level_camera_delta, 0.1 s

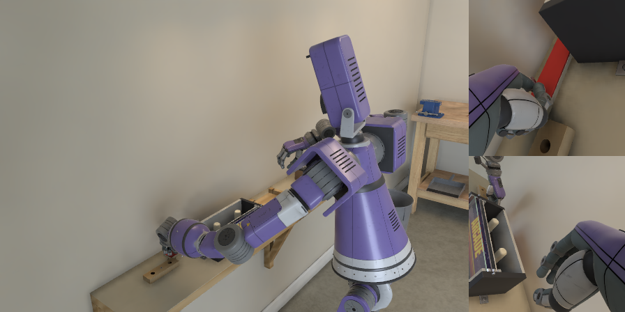R 198 673 1629, -34 93 15, -93 -31 -20, 14, tips 15 33 124, 23 61 125, 6 61 125, -10 40 66. L -260 923 1333, -10 100 1, 16 2 -99, 0, tips 32 -83 88, 23 -114 121, 6 -36 72, -10 -40 66. Base. Camera 941, -1 36 93, 100 3 0

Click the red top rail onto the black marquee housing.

R505497505500497501501t500500500i500500500m500500500r500500500 L485503473502503506500t500500500i498504501m500501500r500500499 B500500500
